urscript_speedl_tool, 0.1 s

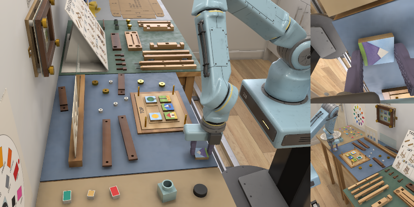R 192 622 680, 0 100 0, -100 0 -8, 39. Base. Camera 640, 3 56 83, 100 -6 0

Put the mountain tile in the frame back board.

speedl(in_tool([-0.031, 0.017, -0.152, 0.00, 0.00, 0.00]), a=5)
rq_move(140)
set_base([0.000, 0.000, 0.00])
